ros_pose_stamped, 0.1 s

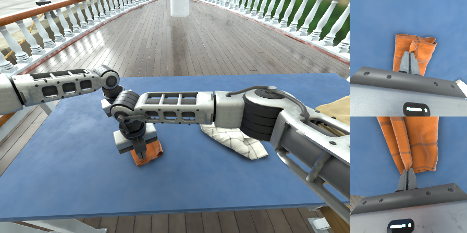R 379 124 834, 0 0 -100, 46 -89 0, 2. L 536 206 833, 11 -9 -99, 46 -88 13, 3. Base. Head 2 45. Camera 121 3 1274, 71 3 -71, 4 -100 0
right_pose: {position: {x: 0.3788, y: 0.1237, z: 0.8341}, orientation: {x: -0.971, y: -0.239, z: 0.000, w: 0.001}}
right_gripper: {position: 0.0022}
left_pose: {position: {x: 0.5363, y: 0.2057, z: 0.8329}, orientation: {x: 0.968, y: 0.239, z: 0.041, w: 0.058}}
left_gripper: {position: 0.0028}
base: {forward: 0.0000, left: 0.0000, turn_left: 0.000}
head: {pan: 0.036, tilt: 0.787}

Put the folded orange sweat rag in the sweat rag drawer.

right_pose: {position: {x: 0.3777, y: 0.1255, z: 0.8299}, orientation: {x: -0.971, y: -0.239, z: -0.001, w: 0.001}}
right_gripper: {position: 0.0003}
left_pose: {position: {x: 0.5352, y: 0.2081, z: 0.8289}, orientation: {x: 0.968, y: 0.239, z: 0.041, w: 0.060}}
left_gripper: {position: 0.0041}
